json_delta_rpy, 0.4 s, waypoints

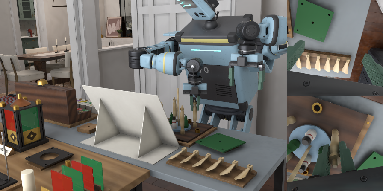R 336 40 115, 1 0 -100, -50 86 0, 17. L 450 330 281, 0 0 -100, 11 99 0, 110. Base. Camera 1658 789 551, -76 -61 -24, -62 78 -4

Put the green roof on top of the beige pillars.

{"right": {"position": {"x": 0.0, "y": -0.1, "z": -0.6}, "rotation": {"roll": 0.0, "pitch": -0.1, "yaw": 0.0}, "grip": 0.27}, "left": {"position": {"x": 0.1, "y": 0.0, "z": 0.0}}, "base": {"forward": 0.5, "left": -0.4, "turn_left": 0.0}}
